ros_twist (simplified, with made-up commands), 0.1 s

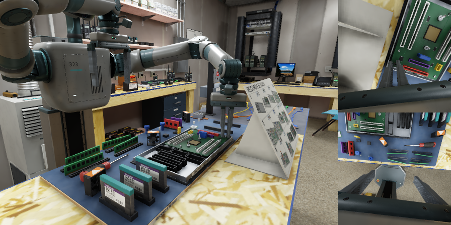R 361 -29 255, 0 0 -100, 0 -100 0, 128. L 688 263 42, 0 0 -100, -86 -51 0, 12. Camera 993 -475 325, -61 75 -24, 78 63 0

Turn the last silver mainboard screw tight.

right_twist: {linear: {x: 0.000, y: 0.000, z: 0.000}, angular: {x: 0.00, y: 0.00, z: 0.00}}
right_gripper: {position: 0.128}
left_twist: {linear: {x: 0.000, y: 0.000, z: 0.000}, angular: {x: -0.01, y: 0.03, z: -0.51}}
left_gripper: {position: 0.000}
